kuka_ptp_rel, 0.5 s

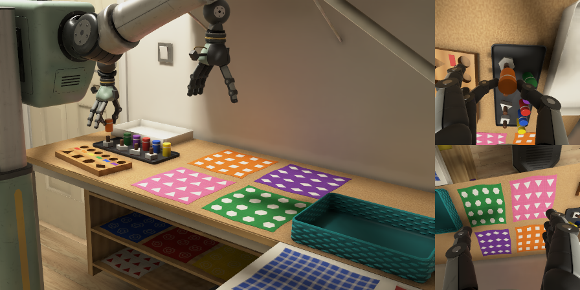R joints 162 64 -145 130 -84 28 53, 380 -363 1111, 0 0 -100, 1 100 0, 126, tips 0 -75 145, 23 74 147, 0 74 147, -23 74 147. L joints 98 50 -114 102 -71 1 -39, 512 296 892, 0 0 -100, 100 -1 0, 27, tips 0 23 145, 23 -79 145, 0 -21 146, -23 -79 145. Torso joints 756. Base. Camera -724 -1275 1373, 75 60 -28, 64 -77 3

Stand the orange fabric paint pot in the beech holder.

R: PTP_REL {A1 -0.05, A2 -0.04, A3 0.01, A4 -0.03, A5 0.03, A6 0.00, A7 0.00}
L: PTP_REL {A1 -1.21, A2 4.01, A3 1.28, A4 16.34, A5 -1.53, A6 -5.87, A7 11.72}
L: GRIP(12.3)
